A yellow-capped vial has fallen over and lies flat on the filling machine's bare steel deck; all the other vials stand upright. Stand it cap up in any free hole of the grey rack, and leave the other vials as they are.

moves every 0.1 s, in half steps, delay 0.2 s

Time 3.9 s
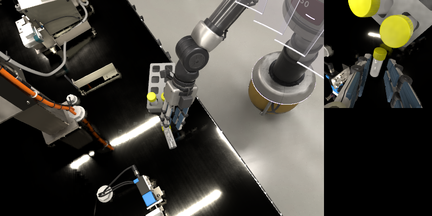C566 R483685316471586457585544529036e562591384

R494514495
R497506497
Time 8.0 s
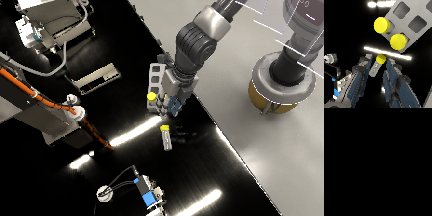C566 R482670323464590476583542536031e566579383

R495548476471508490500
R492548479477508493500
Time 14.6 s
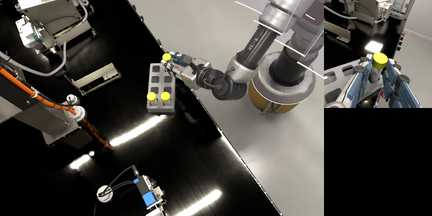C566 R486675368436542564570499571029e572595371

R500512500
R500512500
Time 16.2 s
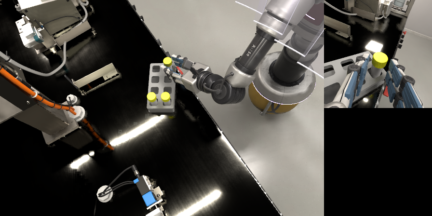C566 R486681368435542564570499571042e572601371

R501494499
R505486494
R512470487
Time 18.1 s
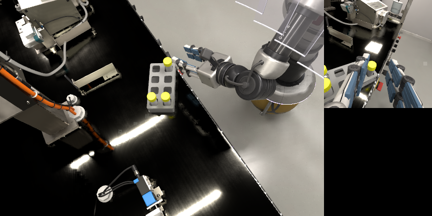C566 R498657360435542564570499572042e580578367

hold
hold
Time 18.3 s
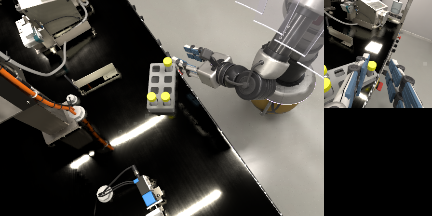C566 R498657360435542564570499572042e580578367

done
